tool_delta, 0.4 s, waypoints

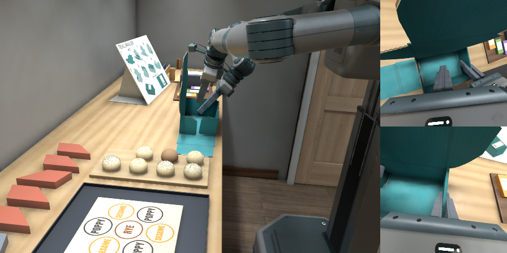R 71 457 1330, -62 78 5, 8 0 100, 8. L 56 369 1196, -20 90 38, 16 -35 92, 0. Base. Camera 489, 2 37 93, 100 -5 0

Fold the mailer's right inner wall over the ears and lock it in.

R489500516500499500492 L518593551477503501500 B500500500
